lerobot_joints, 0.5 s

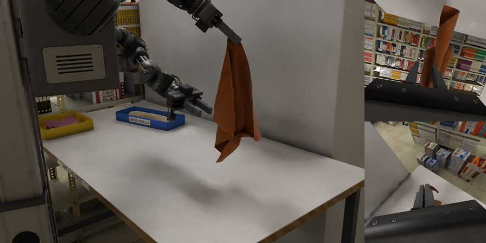R joints 134 -17 -110 117 -84 1 59, 484 -22 438, 68 -27 -68, -37 -93 0, 2. L joints 56 48 -106 123 12 -6 49, 409 46 225, 30 -92 -24, 95 31 0, 31. Torso joints 859. Base. Camera 22 -938 514, 29 91 -29, 95 -32 -4
{"right_j1.pos": 133.7, "right_j2.pos": -17.0, "right_j3.pos": -110.4, "right_j4.pos": 116.6, "right_j5.pos": -84.1, "right_j6.pos": 1.0, "right_j7.pos": 58.6, "right_grip.pos": 2, "left_j1.pos": 55.7, "left_j2.pos": 48.4, "left_j3.pos": -105.7, "left_j4.pos": 123.1, "left_j5.pos": 12.5, "left_j6.pos": -6.4, "left_j7.pos": 49.2, "left_grip.pos": 28, "t1.pos": 858.7, "forward.pos": 0.0, "left.pos": 0.0, "turn_left.pos": 0.0}

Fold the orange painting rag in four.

{"right_j1.pos": 133.9, "right_j2.pos": -16.9, "right_j3.pos": -110.3, "right_j4.pos": 116.5, "right_j5.pos": -84.1, "right_j6.pos": 1.2, "right_j7.pos": 58.4, "right_grip.pos": 0, "left_j1.pos": 56.2, "left_j2.pos": 43.2, "left_j3.pos": -105.8, "left_j4.pos": 120.5, "left_j5.pos": 13.0, "left_j6.pos": -9.0, "left_j7.pos": 50.3, "left_grip.pos": 26, "t1.pos": 857.3, "forward.pos": 0.0, "left.pos": 0.0, "turn_left.pos": 0.0}
